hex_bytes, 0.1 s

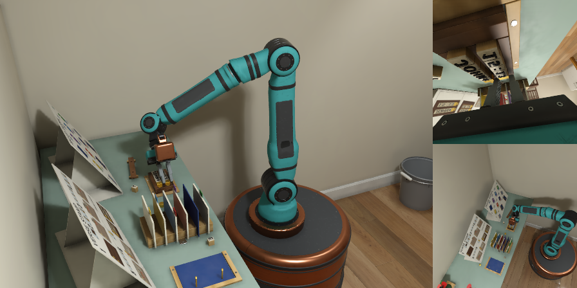R -191 914 1307, 26 72 -65, 93 0 37, 19. Camera 960, 0 50 86, 100 1 0

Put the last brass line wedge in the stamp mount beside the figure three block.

800800800800800800B0A
